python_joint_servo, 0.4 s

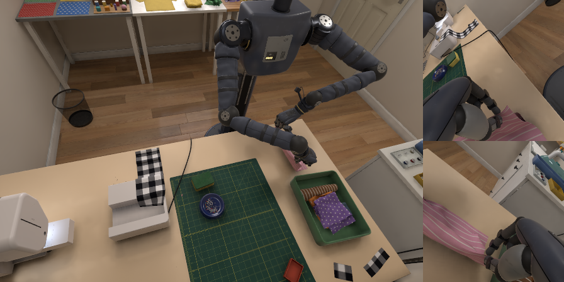R joints 44 11 -50 75 65 -72 -47, 526 39 837, 0 0 -100, 3 100 0, 0, tips 17 40 123, 20 54 124, 7 45 62, -10 43 56, -22 42 51. L joints 69 45 -109 126 57 -37 -3, 303 46 838, 1 0 -100, 2 100 0, 0, tips 15 -40 123, 18 -54 124, 7 -45 63, -10 -43 56, -22 -42 51. Torso joints 728. Base. Camera 874 -573 1677, -54 23 -81, 28 96 8
right.servo_j([0.764, 0.186, -0.876, 1.314, 1.135, -1.259, -0.819])
right.gripper.move(0.000)
right.move_thumb(0.017, 0.040, 0.123)
right.move_index(0.020, 0.054, 0.124)
right.move_middle(0.007, 0.045, 0.062)
right.move_ring(-0.010, 0.043, 0.056)
right.move_little(-0.022, 0.042, 0.051)
left.servo_j([1.201, 0.779, -1.904, 2.207, 1.000, -0.639, -0.047])
left.gripper.move(0.000)
left.move_thumb(0.015, -0.040, 0.123)
left.move_index(0.018, -0.054, 0.124)
left.move_middle(0.007, -0.045, 0.063)
left.move_ring(-0.010, -0.043, 0.056)
left.move_little(-0.022, -0.042, 0.051)
torso.move(0.728)
base.move(0.000, 0.000, 0.000)

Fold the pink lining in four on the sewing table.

right.servo_j([0.730, 0.227, -0.865, 1.304, 1.155, -1.237, -0.882])
right.move_thumb(0.017, 0.056, 0.116)
right.move_index(0.020, 0.038, 0.117)
right.move_little(-0.021, 0.042, 0.051)
left.servo_j([1.134, 0.693, -1.886, 2.138, 0.927, -0.645, 0.003])
left.gripper.move(0.001)
left.move_thumb(0.017, -0.056, 0.116)
left.move_index(0.020, -0.038, 0.117)
left.move_ring(-0.011, -0.043, 0.056)
